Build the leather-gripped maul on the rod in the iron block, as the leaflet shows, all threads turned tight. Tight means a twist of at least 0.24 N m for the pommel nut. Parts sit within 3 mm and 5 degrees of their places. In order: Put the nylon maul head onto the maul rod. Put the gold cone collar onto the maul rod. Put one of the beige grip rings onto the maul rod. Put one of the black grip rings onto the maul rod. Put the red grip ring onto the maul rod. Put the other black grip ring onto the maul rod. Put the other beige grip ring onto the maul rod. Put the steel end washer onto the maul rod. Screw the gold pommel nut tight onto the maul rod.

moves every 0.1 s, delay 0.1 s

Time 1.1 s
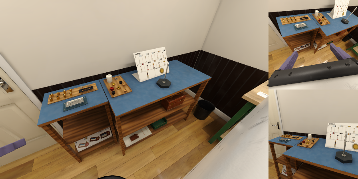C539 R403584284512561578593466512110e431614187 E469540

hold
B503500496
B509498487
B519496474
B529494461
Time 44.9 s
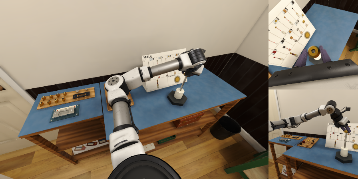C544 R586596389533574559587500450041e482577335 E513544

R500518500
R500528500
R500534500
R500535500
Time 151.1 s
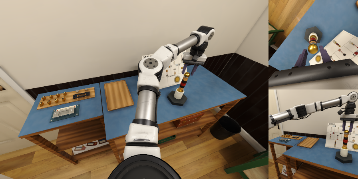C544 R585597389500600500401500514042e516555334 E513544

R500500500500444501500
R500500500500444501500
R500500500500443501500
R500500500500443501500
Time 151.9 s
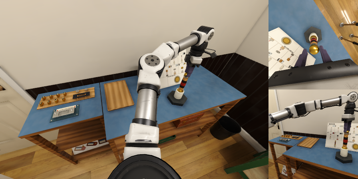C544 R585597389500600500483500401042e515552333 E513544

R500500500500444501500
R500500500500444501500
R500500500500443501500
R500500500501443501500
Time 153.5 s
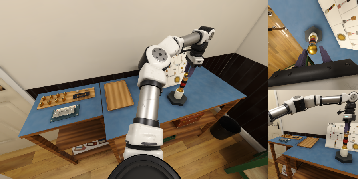C544 R585597389500600500490500600042e517543330 E513544

hold
hold
R500500500500500500460
R500500500500500500460
R500500500500500500460
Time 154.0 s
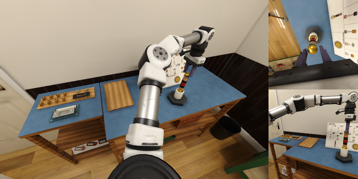C544 R585597389500600500471500596042e517543330 E513544

hold
R500500500500500500461
hold
R500500500500512500500
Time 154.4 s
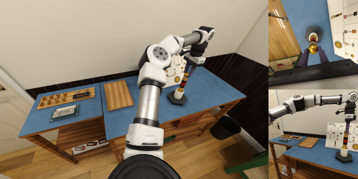C544 R585597389500600500471500596032e517543330 E513544

R500500500500534500500
R499500500500550499500
R499500500500556499500
R500500501500557499500
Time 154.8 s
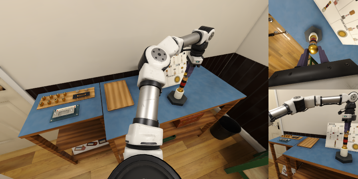C544 R585597389500600500522500597032e517544330 E513544

R500500501500557499500
R500500500500556499500
R500500500500556498500
R500499500500557498500
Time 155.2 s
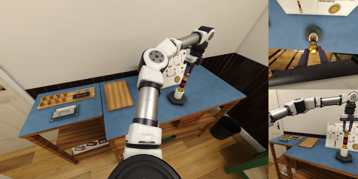C544 R585597389499600500587501550032e516547331 E513544

R501499500500557499500
R501499500500557499500
R500499500500556498500
R500499500500556498500
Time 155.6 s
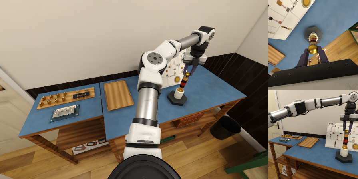C544 R585597389499600500595501470032e516549332 E513544

R500499500500557499500
R500499500500557499500
R500499500500556499500
R500499500500556499500
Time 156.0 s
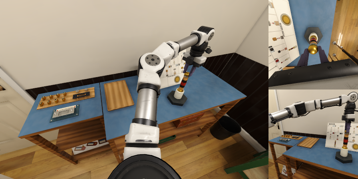C544 R585597389500600500542500409032e515551333 E513544

R500499500500557499500
R500499500500557499500
R500499500500557499500
R500499500500556499500
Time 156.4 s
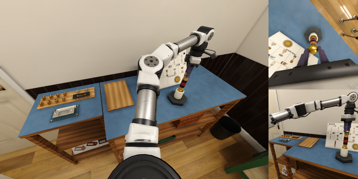C544 R585597389500600500462500407032e515553333 E513544

R500499500500556500500
R500498500500557500500
R500498499500557499500
R500498499500557499500
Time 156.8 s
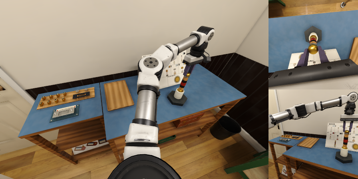C544 R585597389500600500406500465032e515555334 E513544

R500498499500556499500
R500498500500556500500
R500498500500557500500
R499498500500545500500
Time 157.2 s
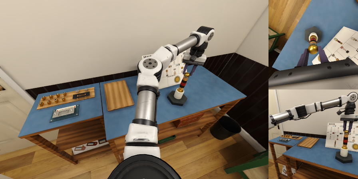C544 R585597389500600500410500545032e515556334 E513544

R499498500500522500500
R499498500500506500500
hold
hold
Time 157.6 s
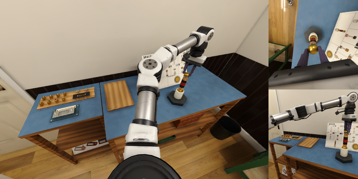C544 R585597389500600499428500569032e516557334 E513544

R500498500500500500510
hold
hold
hold
hold
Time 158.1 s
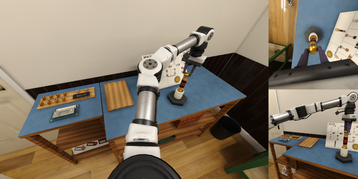C544 R585597389500600499428501569032e516557334 E513544

hold
R500501500500488500500
R500501500500467501500
R500500500500452501500
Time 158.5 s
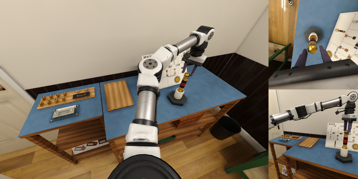C544 R585597389500600499424500565042e516556334 E513544

R500500499500446501500
R500500500500446501500
R500500500500446501500
R500500500500446501500
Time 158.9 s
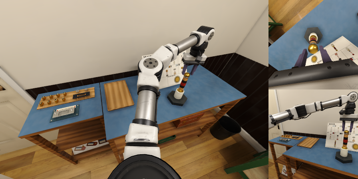C544 R585597389500600500400500506042e516555334 E513544

R500500500500446501500
R500500500501446500500
R500500500501446500500e498493499
R500500500500445501500
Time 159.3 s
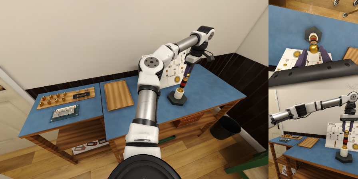C544 R585597389500600500432500427042e516554334 E513544

R500499500500445501500
R500500500500446500500
R500500500500446500500
R500500500500446501500
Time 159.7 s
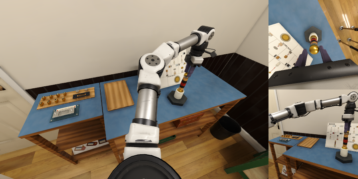C544 R585597389500600500505500400042e516552333 E513544

R500500499500446501500
R500500500500446501500
R500500500500446501500
R501500500500446500500
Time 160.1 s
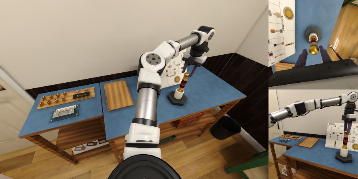C544 R585597389500600500574500433042e516550332 E513544

R500500500501446501500
R500500500500446501500
R500500499500446501500
R500500500500446501500
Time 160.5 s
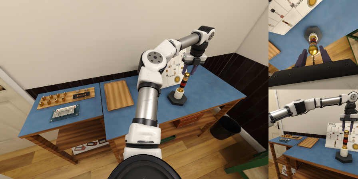C544 R585597389500600500600500506042e516548332 E513544

R500500500500446501500
R500500500500446501500
R500500500500445501500
R500500500501457500500
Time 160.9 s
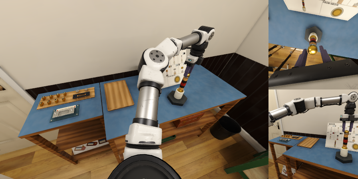C544 R585597389500600499566501575042e517546331 E513544

R500500500500479500500
hold
R500500500500500500500
R500500500500500500460
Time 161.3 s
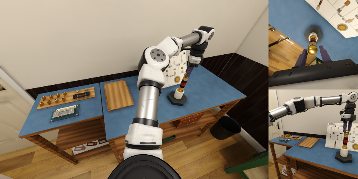C544 R585597389500600499533500594042e517545331 E513544

R500499500500500500460
R500500500500500500460
hold
R500500500500500500465
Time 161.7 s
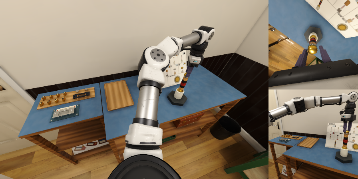C544 R585597389500600500533500594035e517545331 E513544

R500500500
R500500500500512500500
R500500500500534500500
R500500500500551499500
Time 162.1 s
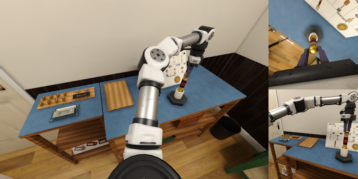C544 R585597389500600500539500592032e517545331 E513544

R500500500500556499500
R500500501500556499500
R500500500500556499500
R500500500500556499500
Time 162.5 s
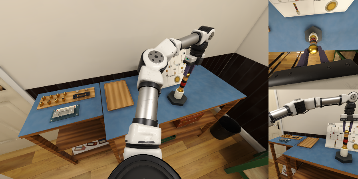C544 R585597389500600500592500539032e516547332 E513544

R500500500500557499500
R500500500500557499500
R500499500500556499500
R500499500500556499500
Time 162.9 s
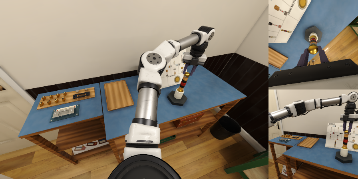C544 R585597389499600500591500459032e516550332 E513544

R500499500500557499500
R500499500499557499500
R500499500499556499500
R500499500500556499500
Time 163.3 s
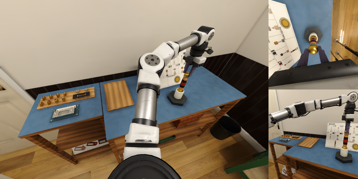C544 R585597389500600500532500405032e515552333 E513544

R500499500500556499500
R500499500500548499500
R500499500500533500500
R500499500500522500500
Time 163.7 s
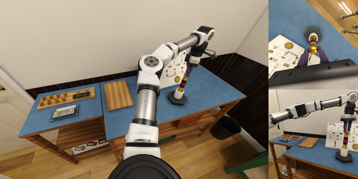C544 R585597389500600500457500410032e515553333 E513544

R500499500500518500500
R500499500500518500500
R500499500500518500500
R500499500500518500500
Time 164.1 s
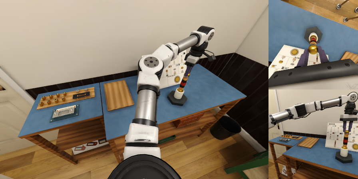C544 R585597389500600500435500424032e516554334 E513544

R500499500500518500500
R500499500500517500500
R500499500500517499500
R500499499500518499500
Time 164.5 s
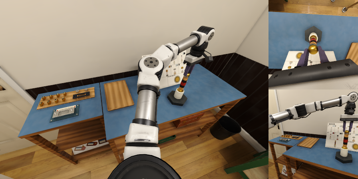C544 R585597389500600500417500444032e516554334 E513544

R500499500500518500500
R500499500500518500500
R500499500500518500500
R500499500500518500500
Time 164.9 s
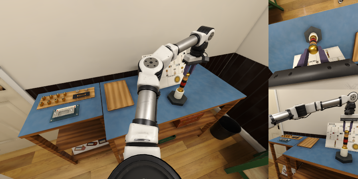C544 R585597389500600500405500470032e516555334 E513544

R500499500500518500500
R500499499500516499500
R500499499500511500500
R499499500500508500500
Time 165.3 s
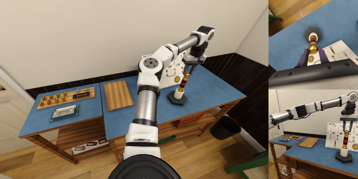C544 R585597389500600500400500494033e515555334 E513544

R500499500500507500500
R500499500500506500500
R500499500500506500500
R500499500500509500500
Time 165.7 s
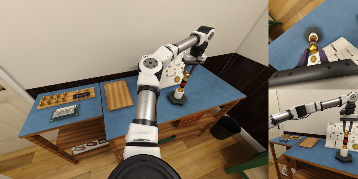C544 R585597389500600500400500503032e516555334 E513544

R500499500500514500500
R500499500500517500500
R500499500500518499500
R500499500500516499500
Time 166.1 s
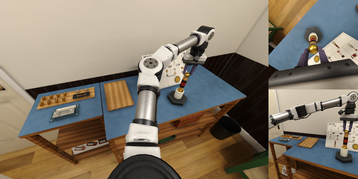C544 R585597389500600500402500521032e516556334 E513544

R500500500500511500500
R500500500500508500500
R500500500500498500500
hold
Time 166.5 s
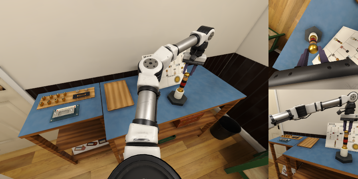C544 R585597389500600500407500537033e516556334 E513544

hold
hold
hold
R500500500500502500500
R500500500500505500500
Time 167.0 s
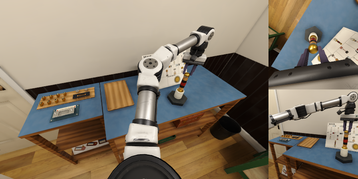C544 R585597389500600500406500534032e516556334 E513544

R500500500500506500500
R500500500500505500500
R500500500500504500500
hold
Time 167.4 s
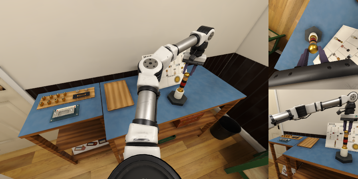C544 R585597389500600500408500540032e516556334 E513544

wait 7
R500501500
R500502500
hold
hold
R500502501500500500510
hold
hold
hold
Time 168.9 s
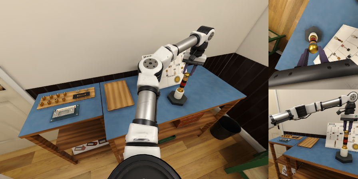C544 R585597389500600500409500541032e516556334 E513544

hold
hold
R500500499500491500500
R500501500500476500500
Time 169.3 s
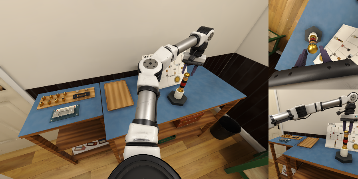C544 R585597389500600500409500541042e516556334 E513544

R500501500500464500500
R500500500500459500500
R500500500500459501500
R500500500500459501500
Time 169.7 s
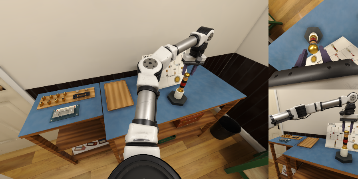C544 R585597389500600500400500496042e515556334 E513544

R500500500500468500500
R500500500500484500500
hold
hold
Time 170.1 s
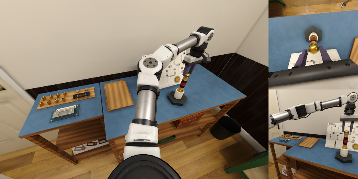C544 R585597389500600500411500454042e515555334 E513544

R500500500500500500460
R500500500500500500460
R500500500500500500460
hold
R500500500500500500463
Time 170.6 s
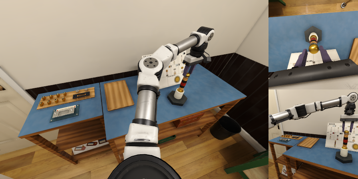C544 R585597389500600500411500454037e516555334 E513544

hold
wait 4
R500500500500516499500
R500500500500532499500
R500500500500540500500
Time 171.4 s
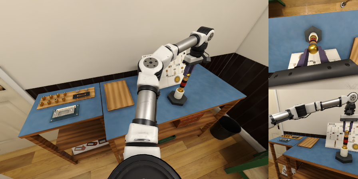C544 R585597389500600500408500461033e515555334 E513544

R500500500500539500500
R500500500500530500500
R500500500500491500500
hold
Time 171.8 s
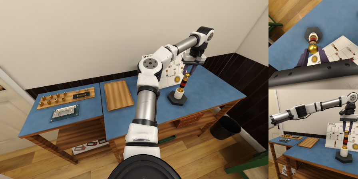C544 R585597389500600500401500511033e515556334 E513544

hold
hold
hold
R500500500500510500500
R500500500500522500500
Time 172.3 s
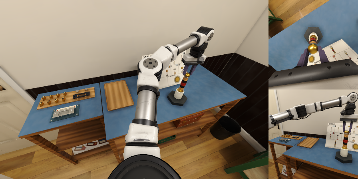C544 R585597389500600500400500494032e515556334 E513544

R500500500500527500500
R500500500500528499500
R500500500500528499500
R500500500500528500500
